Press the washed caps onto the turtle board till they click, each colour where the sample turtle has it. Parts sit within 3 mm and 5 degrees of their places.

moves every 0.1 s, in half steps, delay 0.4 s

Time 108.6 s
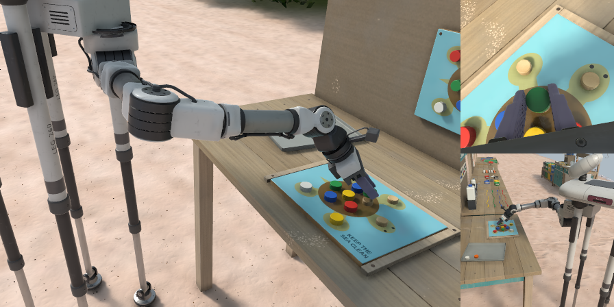C529 R585632438567573491486500401029e462574415

R500516500
R500516500
R500514500
R500516500
R500520500
R502524500
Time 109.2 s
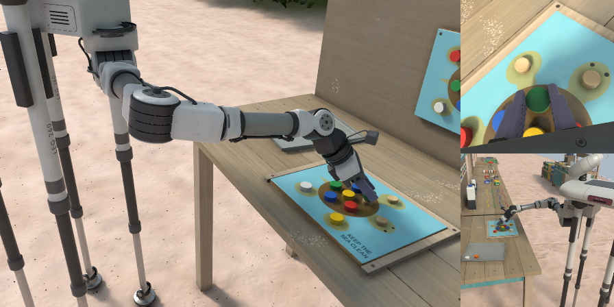C529 R585634438567574491486500401029e463575415

R504526501
R504530501
R504532499
hold
hold
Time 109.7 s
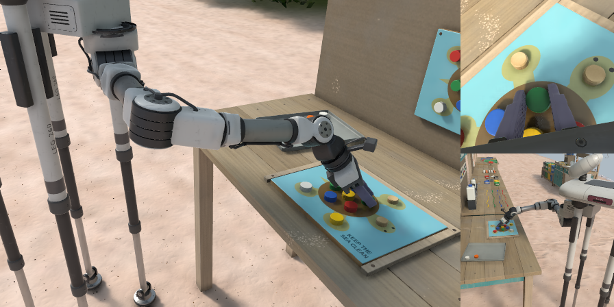C529 R585638438568573491486500401029e463578415

hold
R502514500
R500500500e502484500
R500498500
hold
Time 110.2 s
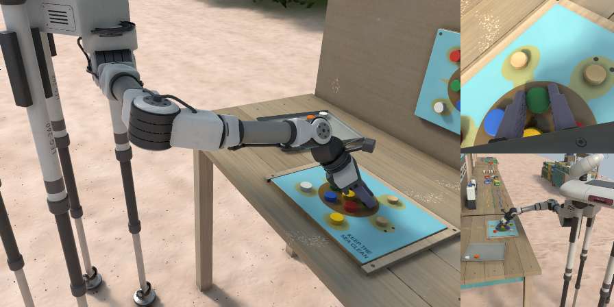C529 R585638438568572490486500401029e463579415

hold
hold
hold
R500496500502500500510
R500496500502500500508
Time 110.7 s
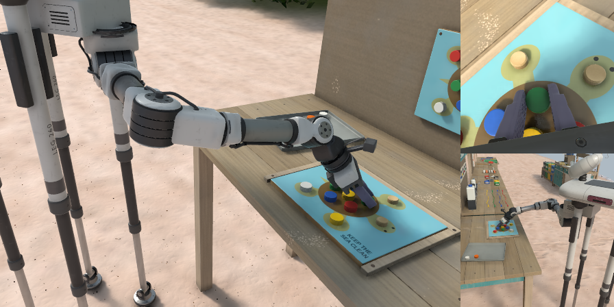C529 R585638438567573490486500401029e463577415

hold
hold
R498502502
hold
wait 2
R500482500
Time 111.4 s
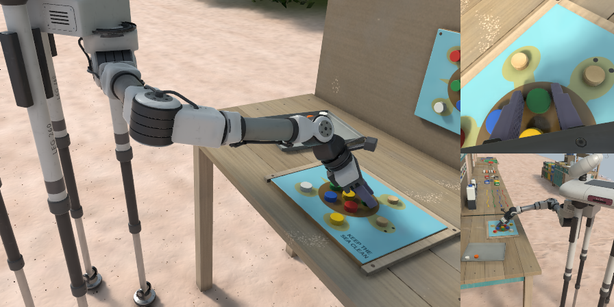C529 R585638438567573491486500401037e463576415

R499462508
R495448536500498500500
R493450568500494500506
R491462594500490500500
R488476608500488500500
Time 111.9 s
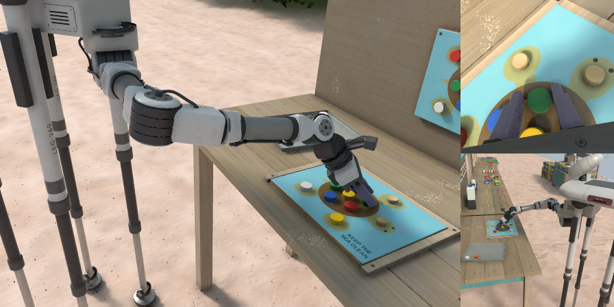C529 R585636439567574491486500401037e463576415

R489484614500486500500
R489488614500486500500e536486523
R489492614500484500500
R489496616500482500500
R489498616500482502500
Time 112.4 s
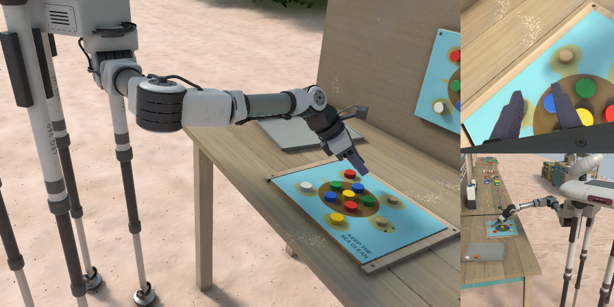C529 R583626459568573496493500400039e466570417

R487500614500482502500
R487500614500482500500
R487502614500480500500e547500541
R489502616500480500500e548498546
R487504615500482500500e550502550
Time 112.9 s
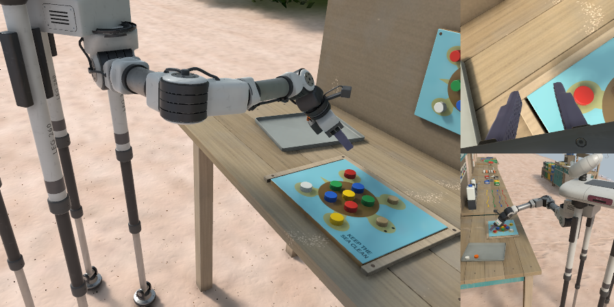C529 R580624492567574506510500400043e478569425

R487506615502482500500e547506552
R487506614502482500500
R487508614500484502500
R487508614500484500500
R487512614500484500500
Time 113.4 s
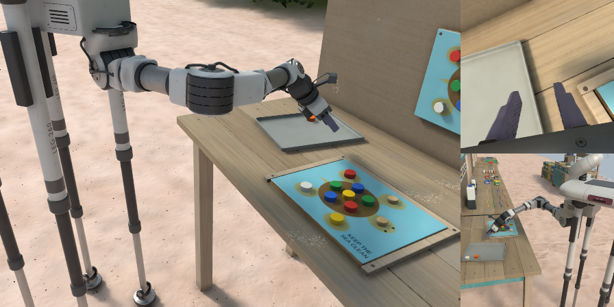C529 R577625522565574517526500403043e491569437

R488516610500486500500
R489518604500488500500e539510576
R489520594500492500500
R491520572
R494522546500498500500
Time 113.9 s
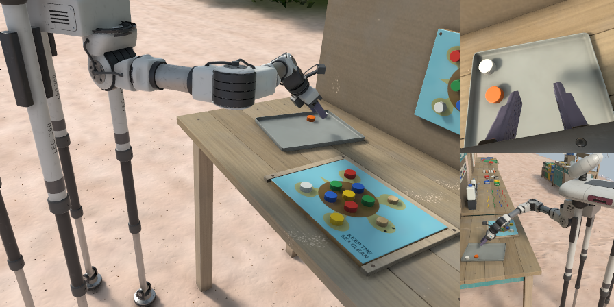C529 R574628551561574526539500408043e502573454

R498514522
hold
hold
hold
R508508501
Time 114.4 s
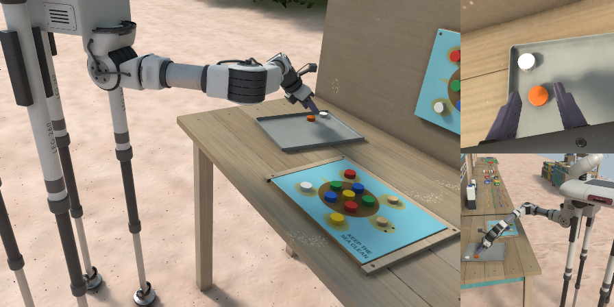C529 R573633567560575528543500410043e508576467

R513518505
R513528505
R510532502
R504530501
R502522500
R500510500
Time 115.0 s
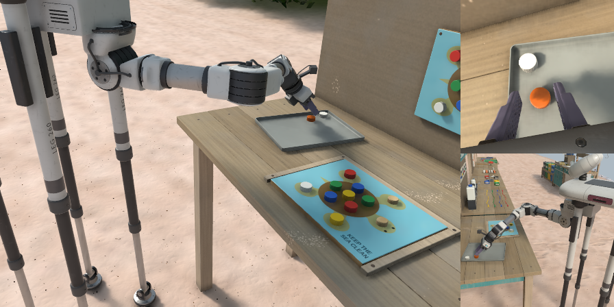C529 R574635568560575529543500410043e508578468

R500504500
hold
hold
R500500500500500500460
R500500500500500500460
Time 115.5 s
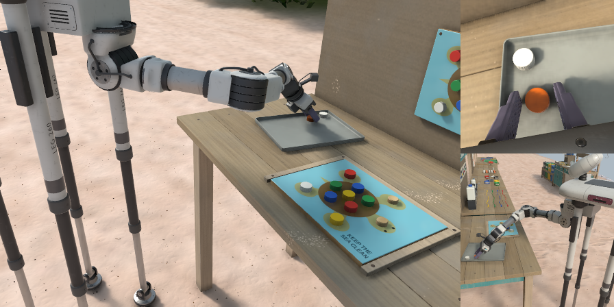C529 R575641568560574529543500410043e508581469

R500500500500500500460
hold
R500500500500500500463
hold
R500496500
R498478500
R500458492
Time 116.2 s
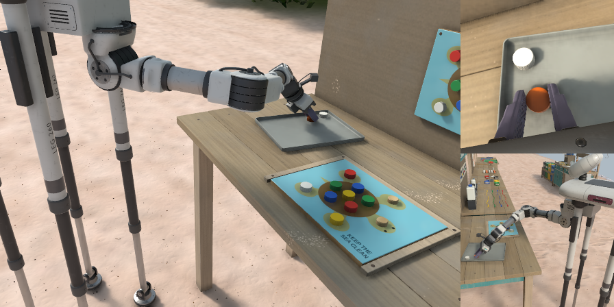C529 R575641568560574529543500410028e508581469

R505444464500502500500
R509440430500506500500e480456445
R510450402500510500500e470460429
R511466388500512500500e463472424
R512480382500514500500e458484421
R512484380500516500500e454486422
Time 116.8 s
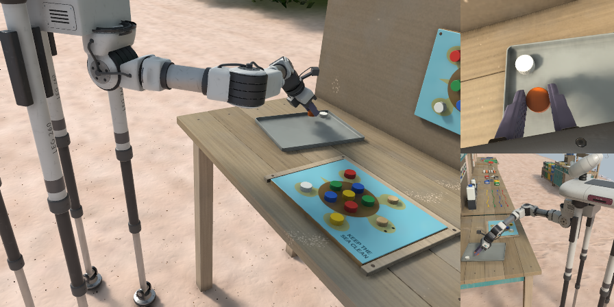C529 R576634565561574528543500410028e508577466

R512488380500518500500e454490430
R512494380500518502500e453492436
R513496378500518502500e450490440
R513496378500518500500
R512498380500520500500
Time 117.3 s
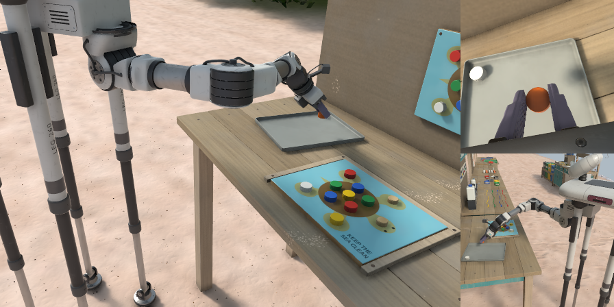C529 R578625537563574522532500405028e498570447

R512500380500520500500
R513502378500520500500
R511502378498520500500
R511502378498520500500e457494468
R511504378500520500500e457492470
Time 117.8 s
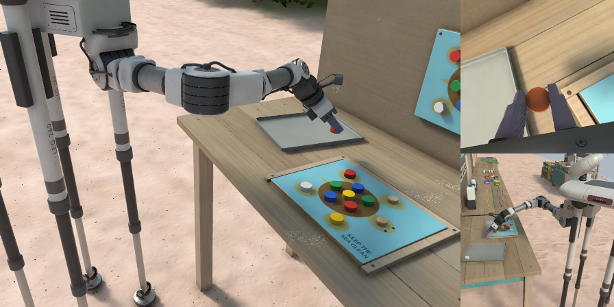C529 R581623503566575510514501401028e482569429

R510506380500520500500
R510506380500518500500
R512508380500518500500
R512510380500516500500
R510512380500516500500
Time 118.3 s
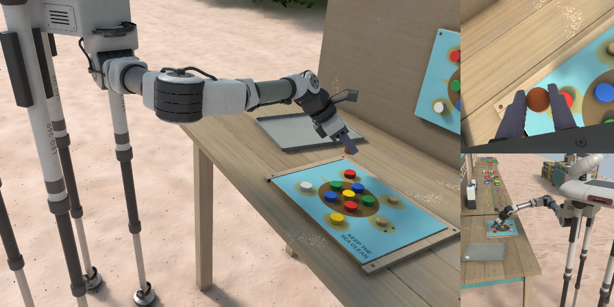C529 R583624471567574498497500400028e471568420

R510514382500514500500
R509518386498512500500
R509520398498510500500e489510494
R506522422e494508497
R503520450
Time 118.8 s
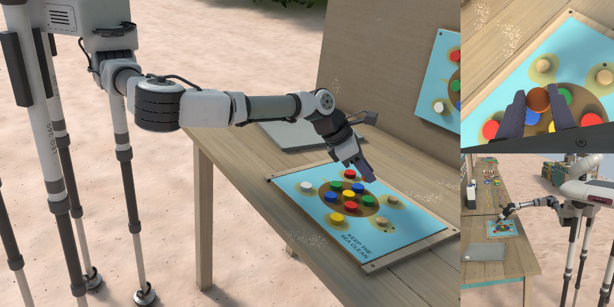C529 R586627440566575488482501402028e463571416

R502512476500500500500
R501502492
hold
hold
R500510500
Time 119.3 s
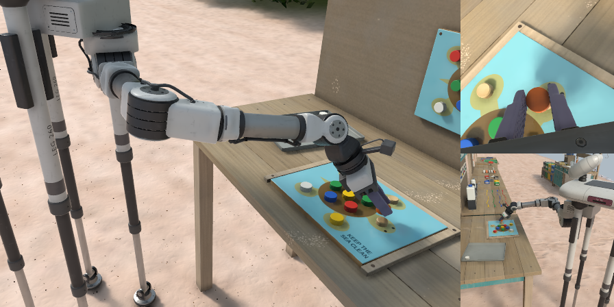C529 R587632419565574484476500403028e461574415

R500516500
R500518502
R502514502e502500498
R500514500
R500516500
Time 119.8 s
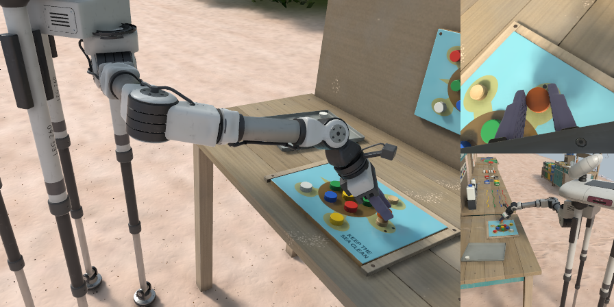C529 R587633419565574484476500403028e462574415

R500526500
R504528499
R504526501
R504534499
hold
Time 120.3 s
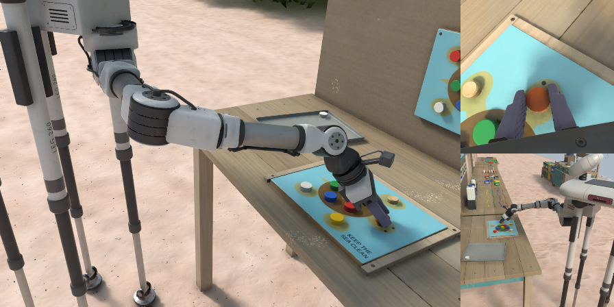C529 R587637419565574484476500403028e462576415

hold
hold
R502516500
R500500500
R500498502
hold
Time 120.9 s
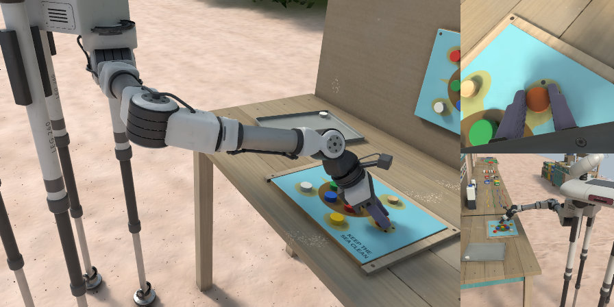C529 R587638419566573484477500403028e462577415

hold
hold
hold
R500498500500500500510
R500498500500500500508
hold
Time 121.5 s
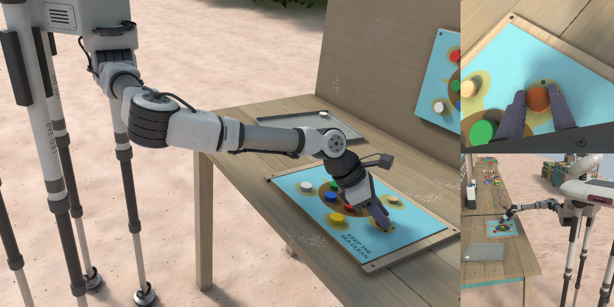C529 R587638419565574484476500403028e462577415

hold
hold
hold
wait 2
R500480502
R500462510
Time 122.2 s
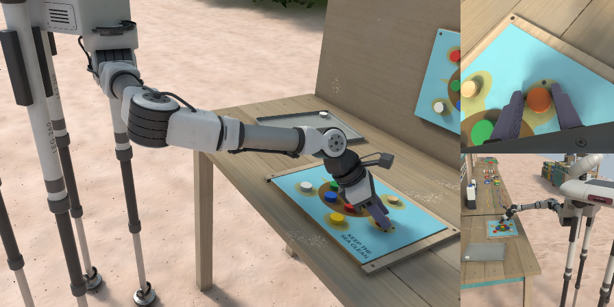C529 R587638419565574484477500403036e462577415

R499450538500496500500
R499456571500492500500
R500464598500484500500
R502476610500478500500e520476512
R501484614500474500500e520484512
R501490616500472500500e522494512
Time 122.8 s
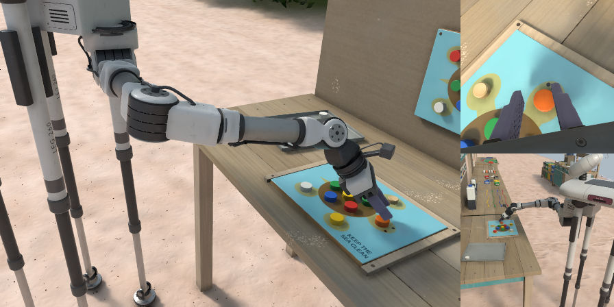C529 R587630424566574486478500402036e462572415

R498494618502472500500e526496515
R500494618500470500500e529498518
R498496618500468500500e533504520
R498498618500466498500e531502520
R498500618502464498500e532502522
